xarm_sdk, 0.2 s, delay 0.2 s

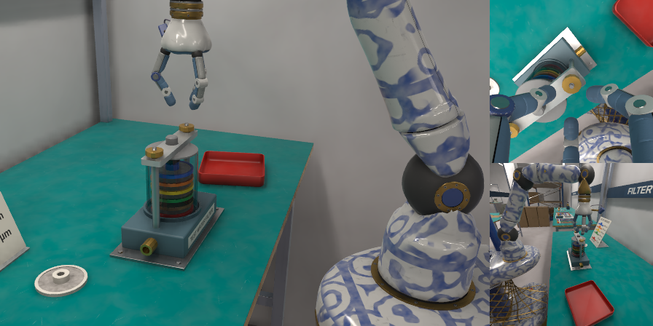R 455 -263 249, 0 0 -100, -100 -5 0, 39, tips 0 -28 147, 24 14 146, -24 14 146. Base. Camera 393 639 475, -6 -93 -36, -100 4 5
arm.set_servo_cartesian([455.1, -262.8, 249.4, 179.9, 0.1, -87.2])
arm.set_gripper_position(235)
arm.move_thumb(0.0, -28.1, 146.8)
arm.move_index(23.5, 13.7, 146.1)
arm.move_middle(-24.1, 13.6, 146.2)
base.move(0.0, 0.0, 0.0)

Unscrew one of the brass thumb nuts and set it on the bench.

arm.set_servo_cartesian([455.1, -263.0, 238.1, 179.9, 0.1, -87.0])
arm.set_gripper_position(238)
arm.move_thumb(0.0, -28.2, 146.8)
arm.move_index(23.9, 13.8, 146.2)
arm.move_middle(-23.8, 13.8, 146.2)
base.move(-0.1, 0.0, 0.0)
